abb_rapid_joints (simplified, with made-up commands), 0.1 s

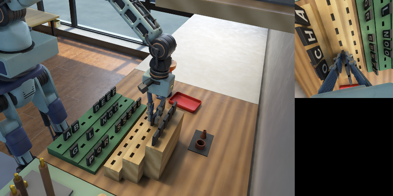R joints -10 56 -11 73 12 53 86, 640 36 135, 0 0 -100, -100 0 0, 14. Torso joints 428. Base. Camera 868 -623 714, -30 76 -58, 91 42 7
MoveAbsJ [-9.9,55.6,-11.3,72.6,11.7,53.2,86.3], v10, fine, tool0;
g_MoveTo 13.7;
Set_torso [428.3];
Set_base [0.0,0.0,0.0];

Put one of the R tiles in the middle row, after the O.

MoveAbsJ [-9.8,55.6,-11.3,72.7,11.8,53.1,86.1], v20, fine, tool0;
g_MoveTo 20.9;
